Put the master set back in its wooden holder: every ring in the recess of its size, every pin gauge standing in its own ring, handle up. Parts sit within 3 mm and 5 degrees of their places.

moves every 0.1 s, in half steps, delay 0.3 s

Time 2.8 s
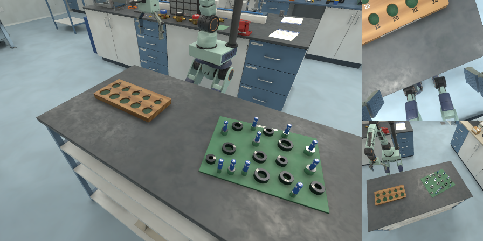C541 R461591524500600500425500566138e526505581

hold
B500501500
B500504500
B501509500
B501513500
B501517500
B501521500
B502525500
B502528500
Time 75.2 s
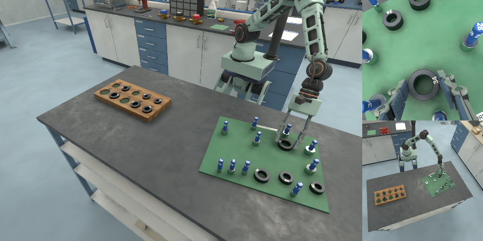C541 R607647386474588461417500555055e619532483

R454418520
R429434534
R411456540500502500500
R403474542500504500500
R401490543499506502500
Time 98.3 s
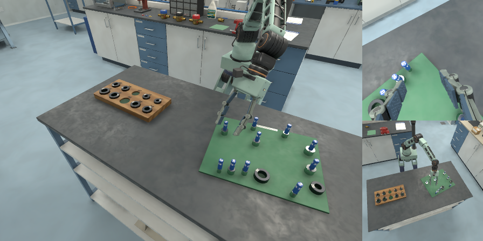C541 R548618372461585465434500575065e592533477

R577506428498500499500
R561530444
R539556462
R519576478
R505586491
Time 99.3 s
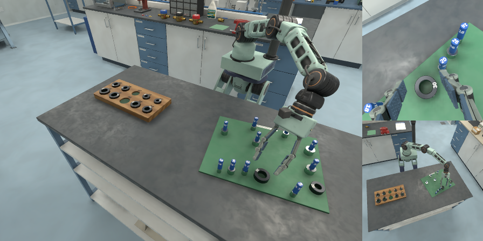C541 R572638349460585466435500576065e601564460

hold
hold
R500508500
R502520501
R502532501
R500534500
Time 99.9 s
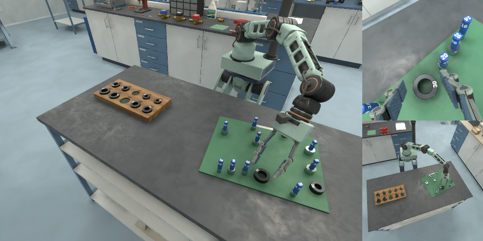C541 R573640349460585465435500576065e601564460

R500526500
R500514500
hold
hold
R500500500500500500476
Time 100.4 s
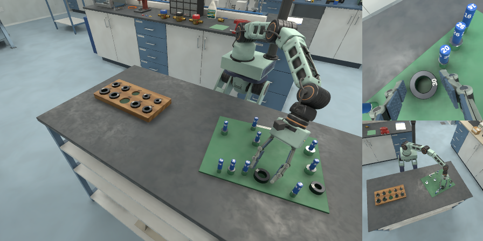C541 R573648350460585465435500576065e602567459

hold
hold
hold
hold
hold
hold
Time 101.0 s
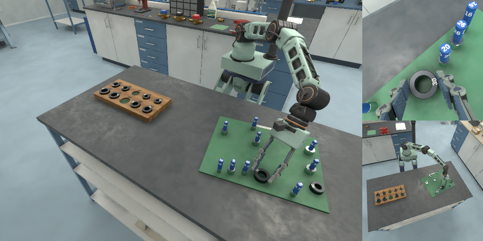C541 R573648350460585465435500576051e602567459

hold
R500486500
R500466500
R500434500
R500410500
R499396502
R492398507
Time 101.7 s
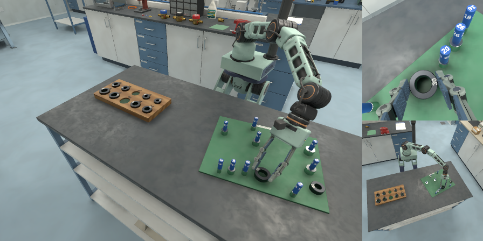C541 R573643350460585466435500576051e602564460

R472422521
R449446538
R426476555
R417496563500498500500
R412508568499498502500
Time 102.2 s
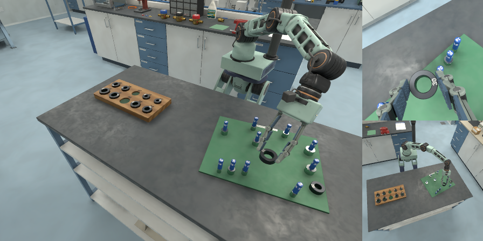C541 R569620353460585465435500576051e599550466

R411508570
R411508570502498501500
R412510568502498501500
R409510569499498502500
R412508568499498502500
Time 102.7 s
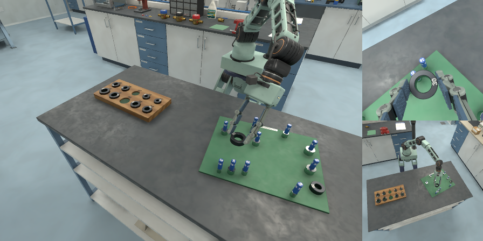C541 R546619370460584463433501575051e590532478

R412508568499498502500
R412508568499498502500
R412508568501498503500
R412508568501496503500
R409510569
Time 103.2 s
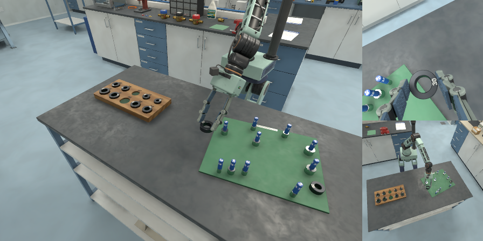C541 R521622388460583461431501573051e580524489

R409508569497498501500
R411508570497498501500
R411508570499496502500
R412508568499496502500
R411510570499498502500
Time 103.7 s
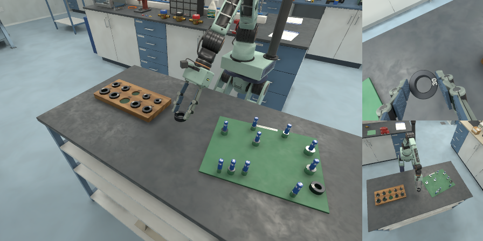C541 R497625407460582459429500571051e566521499

R411510570499498502500
R413508566499496502500
R413508566
R411508570497498501500
R414510569497498501500e434528566
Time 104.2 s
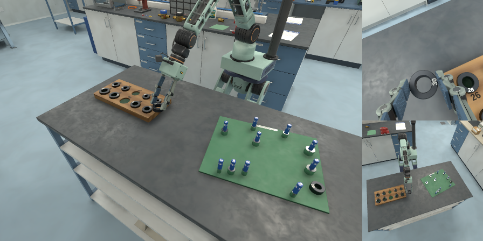C541 R473627425460581457427500569051e548523512

R409508569498498503500
R409510569
R413512566499498502500
R417514563
R424516558
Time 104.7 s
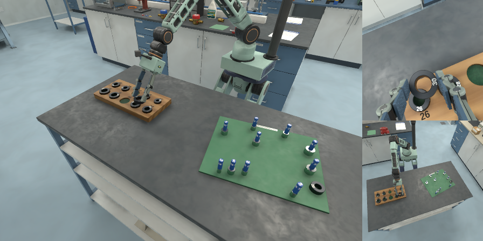C541 R449630444460580455426500567051e531531528

R445520545
R466522529
R484516512
R496506503
R500502500500500500500
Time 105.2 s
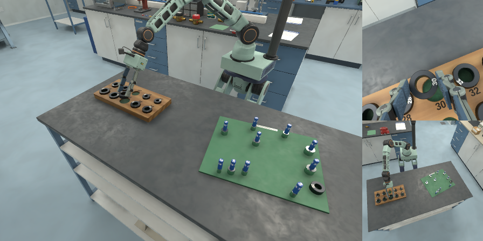C541 R429635459460580455425500566051e521542538

hold
hold
hold
R502506501
R503516502
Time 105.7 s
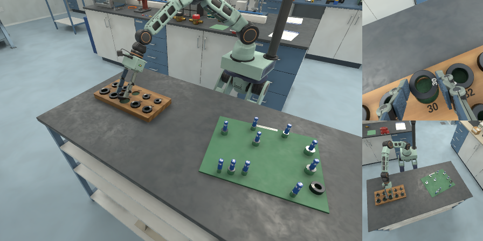C541 R428637459460580455425500566051e520543538

R505524503
R506524506
R505520507
R504516505
R500510500
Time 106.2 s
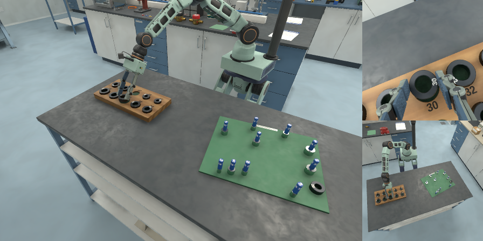C541 R429641460460580454425500566051e519544538

R499508497
hold
hold
R500502500500500500511
hold
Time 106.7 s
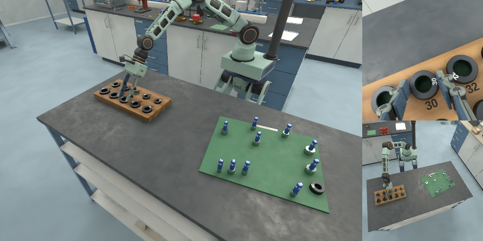C541 R429644460460580454425500566051e519545538

hold
hold
R500498500
R500486500
R504472497
R521460487
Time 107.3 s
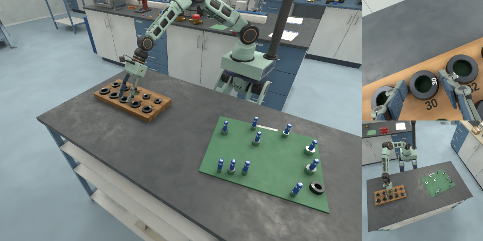C541 R429644460460579454425500566062e519545538

R543456471
R566470455500498500500
R582488443501496498500
R589498439501494498500
R590498440501494498500
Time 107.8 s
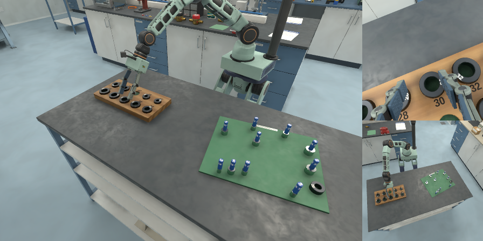C541 R436635456460579454425500566062e525536535

R592500441501494498500
R590502440503492499500
R590502440503490499500
R589500439501490498500
R589500439501492498500
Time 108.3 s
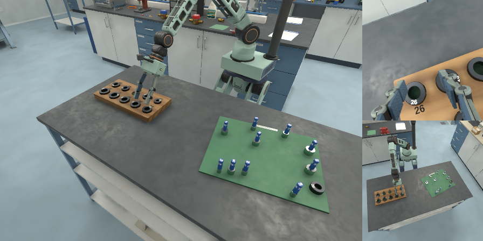C541 R463635438464580453421500561062e537527524

R590500440501492498500
R591500439501490498500
R590502440501490498496
R590500440503490499500
R590500440503488499495
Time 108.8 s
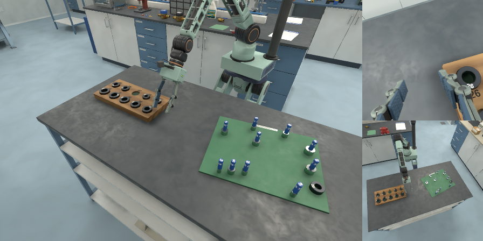C541 R485635423468581451417500555062e548523513

R590500440500488500500
R588502441500490500500
R590500440501490498500
R593500440503490499500
R589502442503490499500
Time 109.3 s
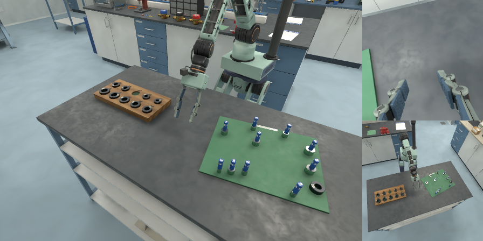C541 R509635407473582449411500546057e561521502

R591500439501488498497
R591500439501488498500
R589500442500490500500
R593500440500490500500
R590502440503490499500
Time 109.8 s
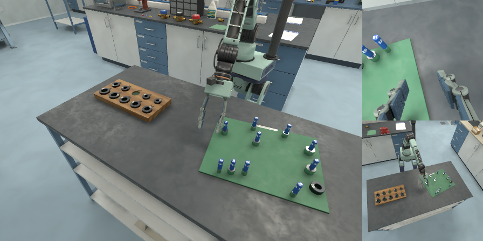C541 R534635391479583448407500537055e572523492

R590500440501490498500
R589502442501490498500
R590500440500490500500
R591500439500490500500
R591500439500492500500e530534466
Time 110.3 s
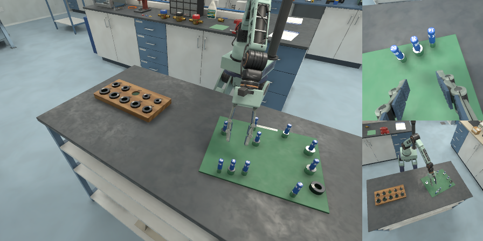C541 R559636375485584448404500529054e583529483

R589500442500492500500e528538465
R590500440500492500500e534542464
R590500440500492500500e538548464
R590502440500494500500
R589504442501494498500
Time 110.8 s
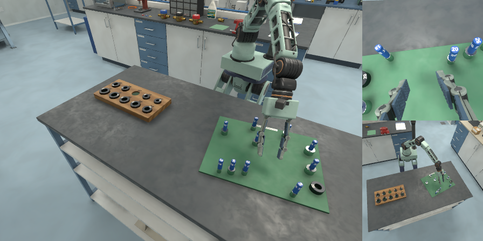C541 R584636358489584448402500521054e593539473

R587506443
R576510450
R557514463
R535518474
R514514487
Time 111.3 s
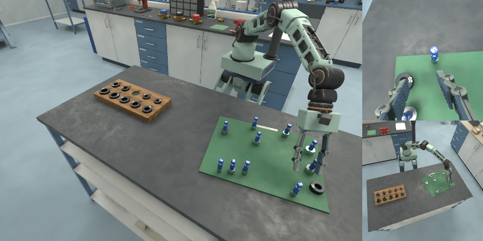C541 R608637343492585449401500516054e604558463

R505508496
hold
hold
hold
hold
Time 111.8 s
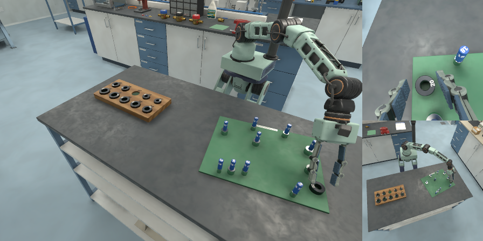C541 R614640338492585448401500516054e606565460

R500508500
R501520498
R501530498
R501534498
R500524500
R500512500
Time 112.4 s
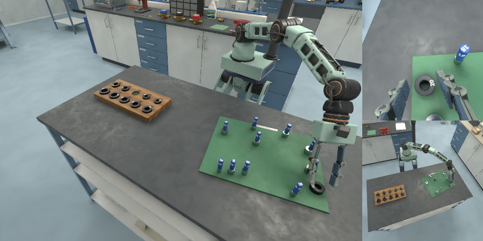C541 R614643338492585448401500516054e607567460

R500504500
hold
hold
R500500500500500500478
hold
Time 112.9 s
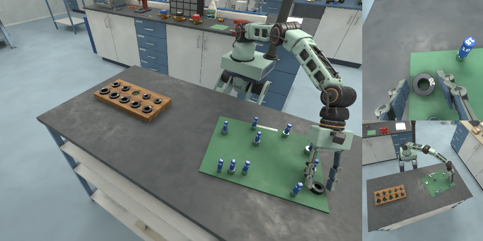C541 R614648338492585448401500516054e607569459

hold
hold
hold
hold
R497486501
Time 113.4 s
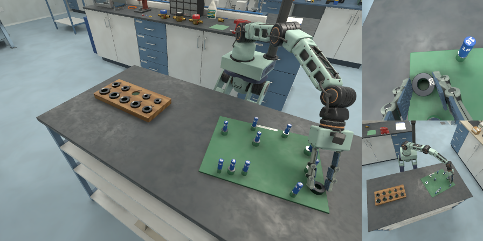C541 R614648338492585448401500516041e607569459

R494470503
R477450517
R457440536
R435448551
R421466564500500500500
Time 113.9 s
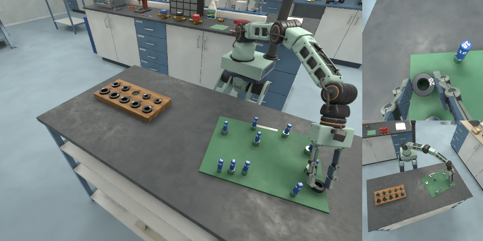C541 R612643339492585448401500516041e605563461

R416484568
R414490569
R414496569500500500500
R412498568
R413500570
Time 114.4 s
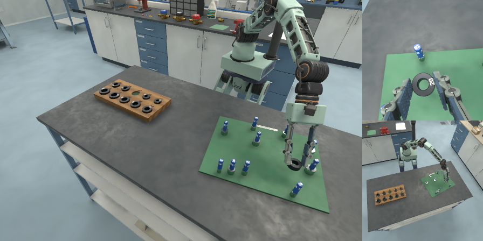C541 R592634356492584447401500516041e594539473

R416500568
R414500569499502502500
R415498567
R414498569
R415498567500500500500
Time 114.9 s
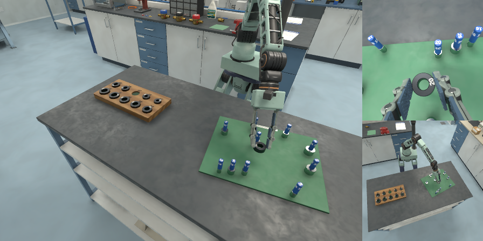C541 R566634376491583445401500516041e581527486

R412500568
R415498567
R416498568500500500500
R414498569
R414500569498500499500
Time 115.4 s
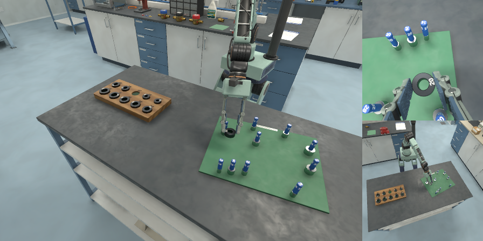C541 R545633393491583445401500516041e565521499

R414500569
R415500567497500501500
R415498567
R414500569
R414500569
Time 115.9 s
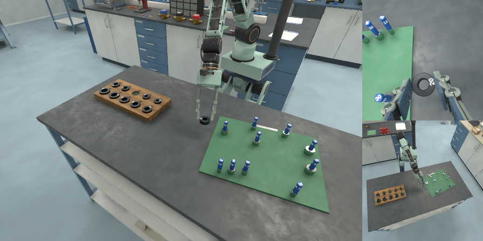C541 R522633411491582443401500516041e549521517

R415498567497500501500
R414498569
R413498570
R414500569e458532571
R414500569498500499500e459536569
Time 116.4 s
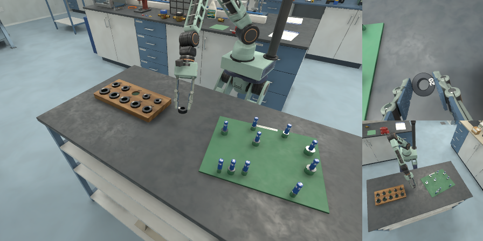C541 R498633430491581442401500516041e536525536

R412500568e467536564
R414500569
R415498567499502502500
R417498566
R417498566497500501500
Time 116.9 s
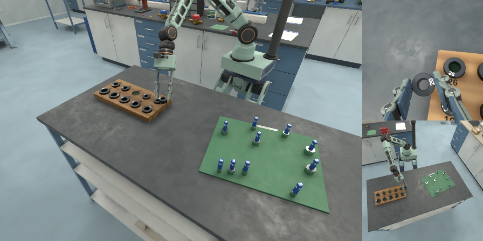C541 R475633448491581441401501516041e526535553

R415500567
R414502569
R421506564
R427508558
R446514543
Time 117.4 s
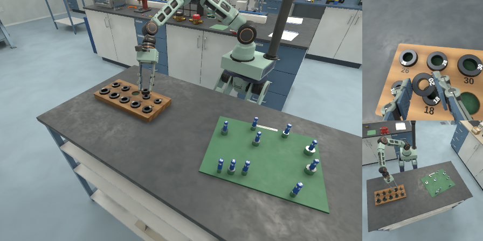C541 R452632467491580440401501516041e520546564

R467518527
R485516510
hold
R501502498
hold
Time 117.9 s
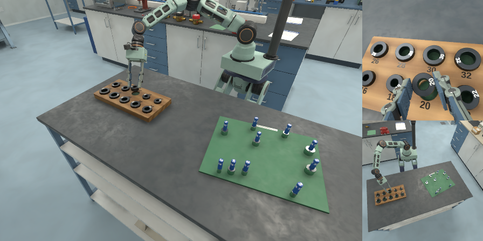C541 R439636477491580440401501516041e516555566

hold
hold
R500508500
R499516502
R500524504
R502524508
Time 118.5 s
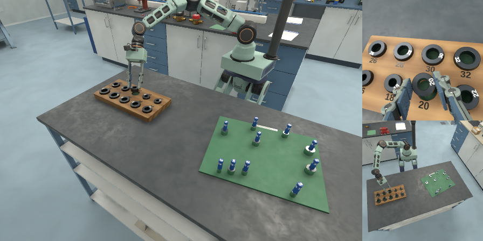C541 R439637477490580440401500516041e515555566

R502520508
R502516505
R500510500
R499508497
hold
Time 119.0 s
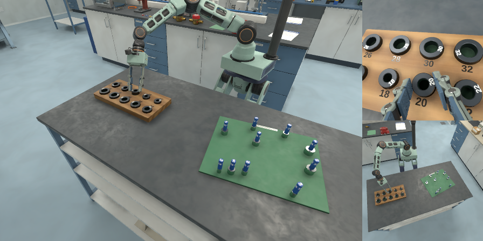C541 R439643478490579440401500516041e515558567

hold
hold
R500502500500500500512
hold
hold
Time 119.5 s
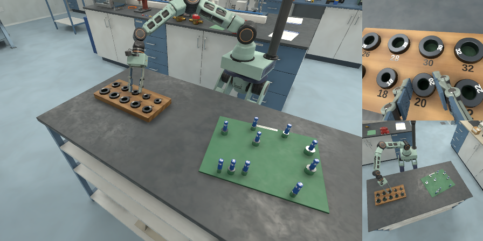C541 R439644478490580440401500516041e514558566

hold
R501500498
R500488500
R501472498
R506446497
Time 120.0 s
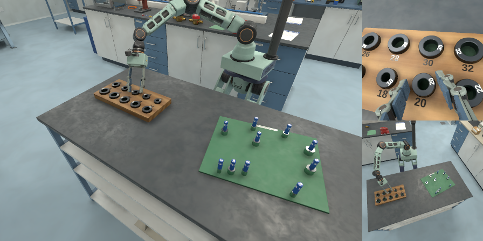C541 R439644478491580440401500516053e514558566

R516432488
R541438472e524452497
R564458455503500499500e529448493
R580478446505500498500
R586490440507500499500
